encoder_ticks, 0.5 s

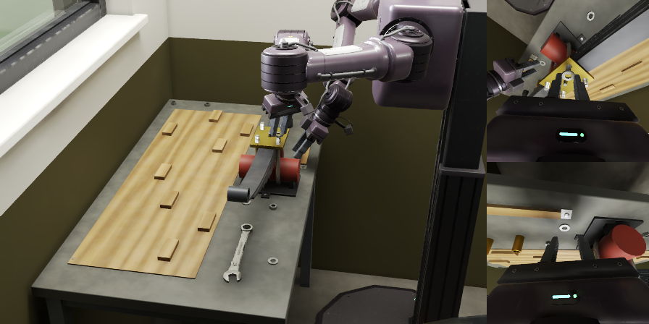R joints 60 55 -118 130 -3 -64 99, 344 -114 52, 54 12 -84, -22 98 0, 38. L joints 94 38 -100 128 -67 -14 127, 381 43 195, 20 -25 -95, 78 63 0, 23. Torso joints 776. Base. Camera 153 1669 988, 17 -86 -48, -98 -19 -1
2734,2669,700,3524,2009,1316,3172,38,3120,2484,909,3509,1282,1894,3490,23,776,0,0,2048

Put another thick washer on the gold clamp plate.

2704,2650,713,3513,2039,1265,3203,38,3120,2484,909,3508,1282,1893,3489,0,775,0,0,2048
